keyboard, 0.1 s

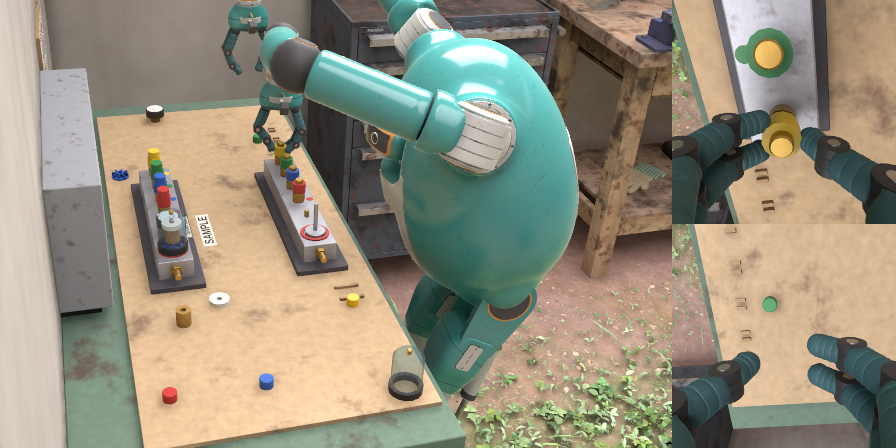R -166 772 1952, -1 100 0, -96 0 -27, 32, tips 0 -25 145, 12 24 146, -12 24 147. L -82 869 1751, 0 100 0, -99 0 -11, 18, tips 0 18 145, 12 -17 146, -12 -17 147. Base. Camera 973, 2 52 85, 100 -5 0

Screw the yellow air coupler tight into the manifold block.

L> e12 x15 thumb 0 -1 0 index 0 1 0 middle 0 1 0
